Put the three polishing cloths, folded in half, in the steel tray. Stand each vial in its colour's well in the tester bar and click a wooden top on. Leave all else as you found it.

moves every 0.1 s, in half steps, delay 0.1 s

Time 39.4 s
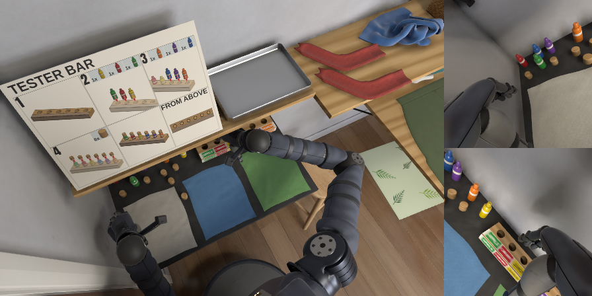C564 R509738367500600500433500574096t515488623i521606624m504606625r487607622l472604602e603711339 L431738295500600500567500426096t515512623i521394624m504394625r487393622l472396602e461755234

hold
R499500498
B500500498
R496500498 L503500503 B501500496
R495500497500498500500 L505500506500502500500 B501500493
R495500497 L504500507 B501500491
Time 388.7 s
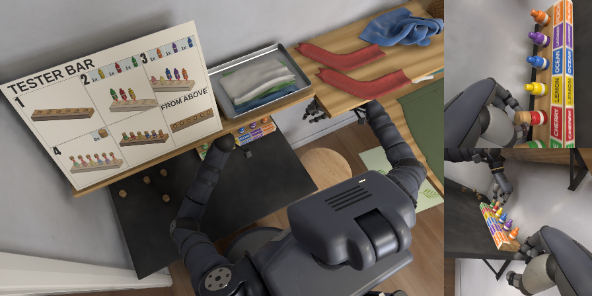C564 R593754408449585491414450513010t515529624i515565625m506543574r490540566l479539560e659724337 L498751388460590516463500407008t516470624i515438625m506455563r490457556l478458551e472735293

L499508498
L499510498
L500514500
L499514498
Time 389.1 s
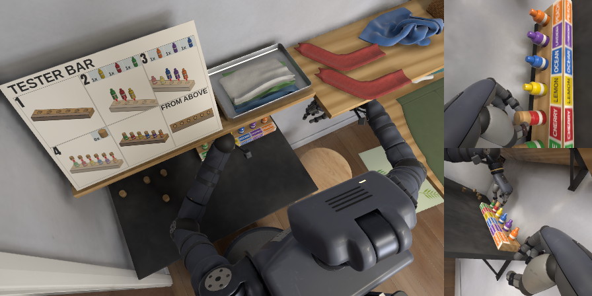C564 R593754408449585491414450513010t515529624i515565625m506543574r490540566l479539560e659724337 L498751388460590516463500407008t516470624i516438626m506455563r489457556l478458551e472735293

L499516498
hold
L500506500
hold
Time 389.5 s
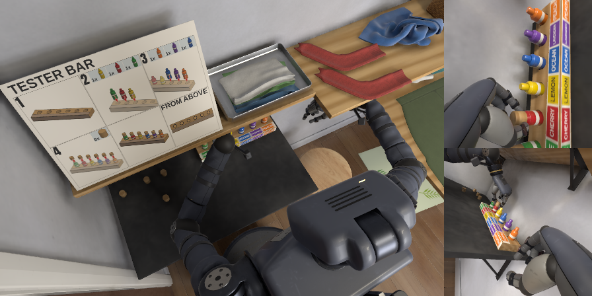C564 R593754408449585491414450513010t515529624i515565625m506543574r490540566l479539560e659724337 L498753388460590516463500407008t515470624i516438626m506455563r489457556l478458551e472736292

L499506498
hold
hold
hold
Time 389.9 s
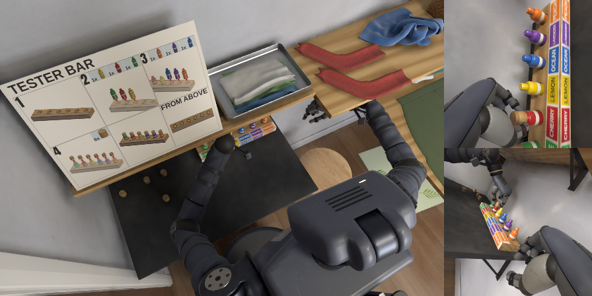C564 R593754408449585491414450513010t515529624i515565625m506543574r490540566l479539560e659724337 L498753388460590516463500407008t515470624i516438626m506455563r489457556l478458551e472736292

L498508501
L497510500
L497512500
hold
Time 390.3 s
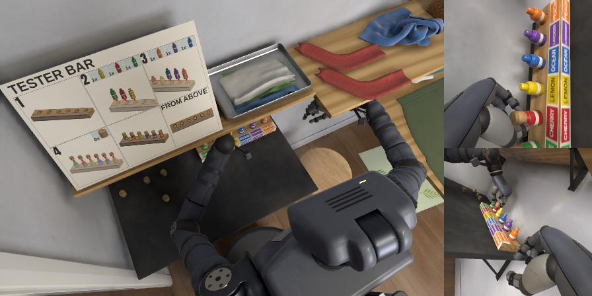C564 R593754408449585491414450513010t515529624i515565625m506543574r490540566l479539560e659724337 L498754388460590516463500407008t515470624i516438626m506455563r489457556l478458551e472736292

L497512500
hold
hold
Lt504479493i503521492
L497506500t504481494i502519493
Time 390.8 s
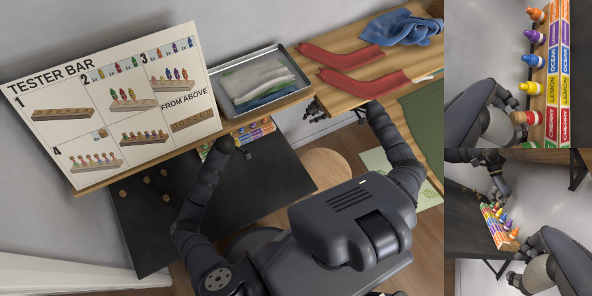C564 R593754408449585491414450513010t515529624i515565625m506543574r490540566l479539560e659724337 L498754388460590516463500407008t515470624i516438626m506455563r489457556l478458551e472736292

L497504500t504483495i503518494
L497500500t504484495i503517494
L497498500t503484496i502516495
L498496501t503485496i502515495
